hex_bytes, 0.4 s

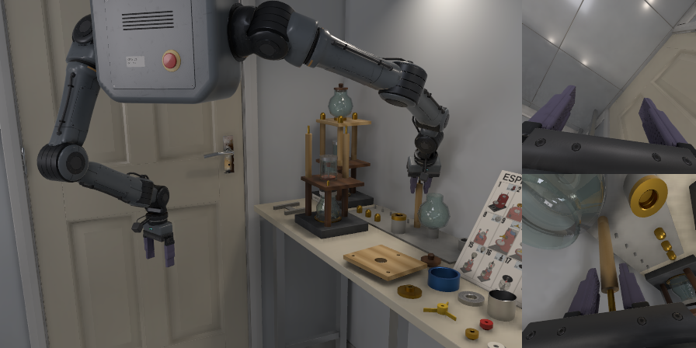R 512 416 1554, 6 87 50, -99 0 12, 31. L -338 611 1473, 0 100 0, -74 0 67, 94. Base. Camera 1357, 0 22 97, 100 2 0

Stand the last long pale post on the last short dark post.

800800800800800800FFF800800800800800800000800800800
